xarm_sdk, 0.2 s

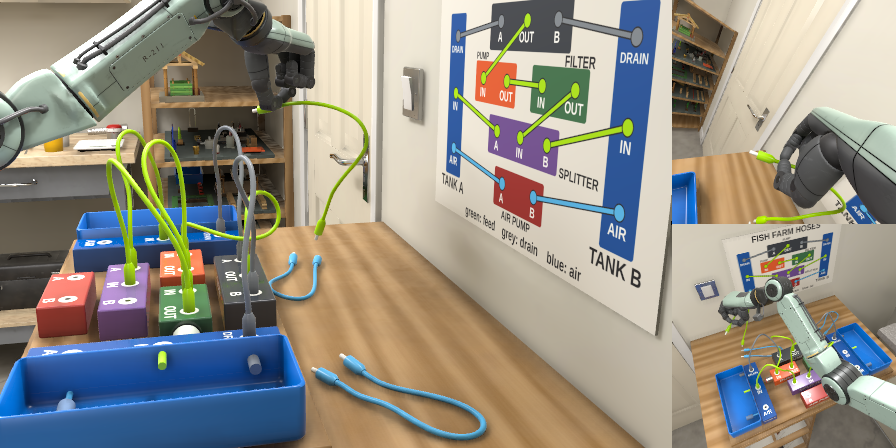R 810 318 260, 16 31 -94, 69 65 33, 0, tips 22 47 130, 25 63 132, 8 54 75, -14 52 67. Base. Camera 631 -833 371, 22 94 -25, 97 -23 0
arm.set_servo_cartesian([810.4, 318.2, 260.5, 160.6, -6.1, 135.5])
arm.set_gripper_position(0)
arm.move_thumb(22.1, 46.7, 129.7)
arm.move_index(24.9, 63.3, 131.9)
arm.move_middle(8.3, 54.0, 75.4)
arm.move_ring(-13.8, 52.1, 67.5)
base.move(0.0, 0.0, 0.0)

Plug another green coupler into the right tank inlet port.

arm.set_servo_cartesian([807.4, 318.1, 263.2, 160.5, -6.0, 135.6])
arm.set_gripper_position(2)
arm.move_thumb(26.9, 72.0, 112.6)
arm.move_index(30.8, 39.6, 112.8)
arm.move_middle(8.3, 54.1, 75.4)
arm.move_ring(-13.8, 52.2, 67.5)
base.move(0.1, 0.0, 0.0)
